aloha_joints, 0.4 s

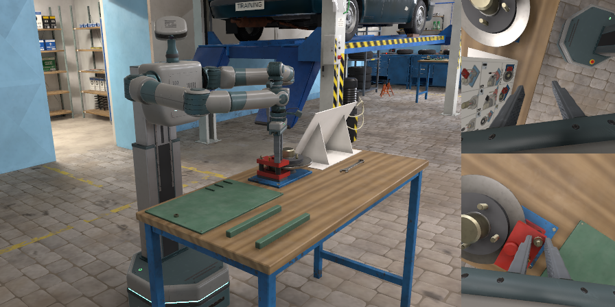R joints 87 9 -90 75 -93 89 -136, 669 22 104, 0 0 -100, 38 -93 0, 28. L joints 84 64 -73 132 96 -100 2, 443 317 190, 0 0 -100, -92 -40 0, 60. Torso joints 742. Base. Camera 1704 -1426 621, -65 72 -27, 75 66 -3
[1.470, 1.118, -1.275, 2.312, 1.669, -1.751, 0.033, 0.47, 1.510, 0.157, -1.562, 1.308, -1.630, 1.552, -2.380, 0.22, 0.742, 0.000, 0.000, 0.000]

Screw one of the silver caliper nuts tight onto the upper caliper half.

[1.470, 1.118, -1.275, 2.312, 1.669, -1.751, 0.033, 0.47, 1.506, 0.157, -1.555, 1.310, -1.635, 1.559, -1.957, 0.07, 0.742, 0.000, 0.000, 0.000]
